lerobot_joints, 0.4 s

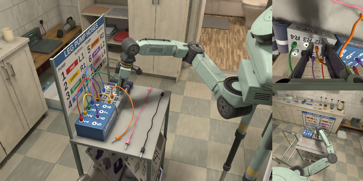R joints 62 101 -73 97 100 -92 26, 765 -87 117, 22 9 -97, -20 98 5, 22. Torso joints 598. Camera 479 859 858, 17 -78 -60, -98 -20 -1
{"j1.pos": 62.5, "j2.pos": 101.2, "j3.pos": -73.3, "j4.pos": 97.2, "j5.pos": 100.1, "j6.pos": -91.6, "j7.pos": 26.1, "grip.pos": 18, "t1.pos": 597.9}

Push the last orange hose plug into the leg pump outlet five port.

{"j1.pos": 64.0, "j2.pos": 102.9, "j3.pos": -71.8, "j4.pos": 97.3, "j5.pos": 106.0, "j6.pos": -93.5, "j7.pos": 42.4, "grip.pos": 18, "t1.pos": 597.4}
